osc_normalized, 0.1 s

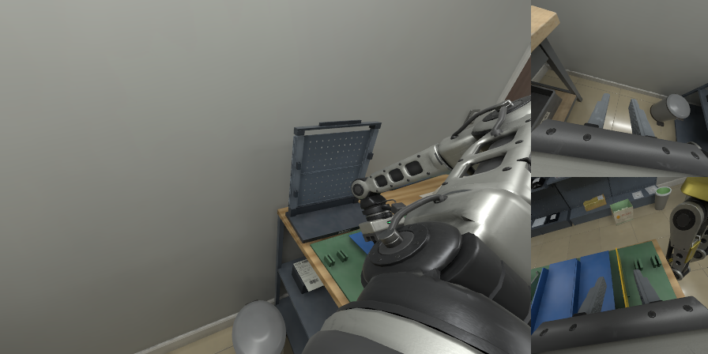R 40 -508 117, -66 36 -66, 48 88 0, 49. L 392 393 125, 67 -32 -67, -43 -90 0, 35. Base. Head -48 28. Camera 101 -68 520, 59 -66 -47, -74 -67 0

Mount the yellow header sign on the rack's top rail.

[-0.023, 0.006, -0.057, 0.010, -0.009, -0.002, 0.45, 0.000, 0.000, 0.000, 0.000, 0.000, 0.000, 0.37, 0.000, 0.000, 0.000, 0.000, 0.000]
